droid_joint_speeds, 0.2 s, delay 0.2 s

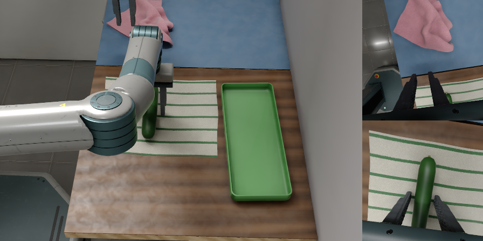R joints 91 -3 -105 87 -88 75 -1, 539 141 798, 0 0 -100, 100 1 0, 58. L joints 102 71 -96 128 96 -92 147, 455 371 925, 0 0 -100, 100 0 0, 29. Torso joints 627. Base. Camera 653 -767 1865, -2 63 -77, 100 4 1

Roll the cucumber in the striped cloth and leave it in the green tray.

[0.17, 0.22, 0.10, 0.43, 0.07, 0.07, 0.19, 0.54, -0.23, -0.20, -0.07, 0.15, -0.21, 0.24, 0.35, 0.77, 0.000, 0.000, 0.000, 0.00]
